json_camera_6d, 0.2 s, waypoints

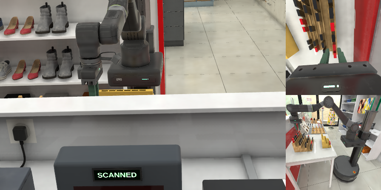R -162 13 1388, 5 91 41, -12 41 -91, 26. Base. Camera 751, -5 -92 -40
{"arm": {"position": [-0.162, 0.013, 1.388], "rotation": [0.992, 0.006, -0.127, -0.119, 0.408, -0.905], "gripper": 0.026}, "base": [0.000, 0.000, 0.000]}

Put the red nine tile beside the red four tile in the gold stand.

{"arm": {"position": [-0.162, 0.028, 1.391], "rotation": [0.992, 0.006, -0.127, -0.119, 0.403, -0.908], "gripper": 0.026}, "base": [0.000, 0.000, -0.001]}
